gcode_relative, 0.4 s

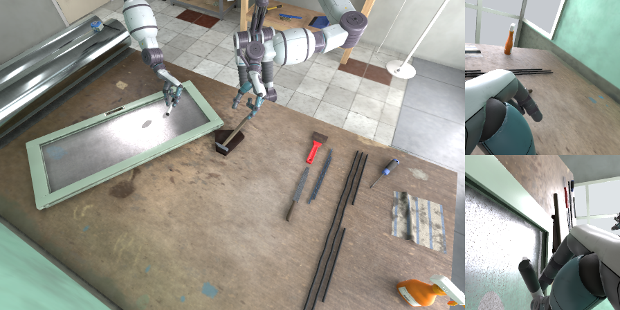R 387 -629 82, 64 -32 -70, 45 89 0, 3, tips 22 40 153, 25 71 156, 9 56 79. L 694 -334 253, 36 -66 -66, -88 -48 0, 42, tips 21 -15 153, 22 -101 155, 9 -54 92. Camera 1395 -576 1018, -54 15 -83, 27 96 0

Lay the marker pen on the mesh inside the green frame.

T1 G91 G1 X27.3 Y-47.7 Z-37.3 A-0.1 B0.3 C-3.3 S0.0
T2 G91 G1 X0.1 Y0.1 Z0.0 A0.0 B0.0 C0.0 S42.1
